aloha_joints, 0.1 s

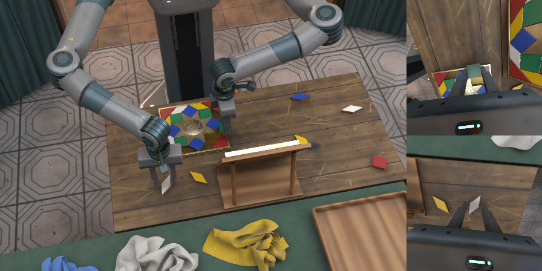R joints 86 28 -96 76 -92 81 -127, 714 -184 36, 0 0 -100, -8 -100 0, 45. L joints 89 21 -99 104 -93 82 -8, 560 43 62, -1 1 -100, 100 -1 -1, 40. Torso joints 669. Base. Camera 1609 -151 1471, -59 7 -81, 18 98 -5
[1.560, 0.375, -1.724, 1.812, -1.618, 1.429, -0.142, 0.31, 1.496, 0.486, -1.679, 1.328, -1.610, 1.412, -2.212, 0.35, 0.669, 0.000, 0.000, 0.000]

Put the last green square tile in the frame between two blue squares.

[1.551, 0.280, -1.738, 1.749, -1.625, 1.405, -0.105, 0.28, 1.498, 0.486, -1.678, 1.329, -1.608, 1.414, -2.211, 0.35, 0.667, 0.000, 0.000, 0.000]
